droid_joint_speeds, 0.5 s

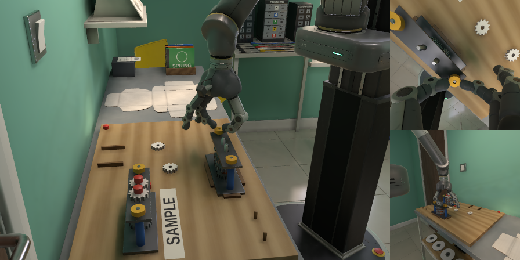R joints -35 43 -41 125 47 38 9, 485 -5 117, 0 0 -100, 37 -93 0, 20, tips 0 -23 158, 30 94 176, 0 20 160, -30 94 176. Torso joints 848. Base. Camera 1015 761 555, -46 -78 -43, -86 51 0

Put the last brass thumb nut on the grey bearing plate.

[-0.34, 0.26, -0.42, 0.01, 0.29, 0.37, 1.57, 0.97, 0.000, 0.000, 0.000, 0.000, 0.000, 0.000, 0.000, 0.000, 0.000, 0.000, 0.000, 0.000, -0.002, 0.000, 0.000, 0.000]
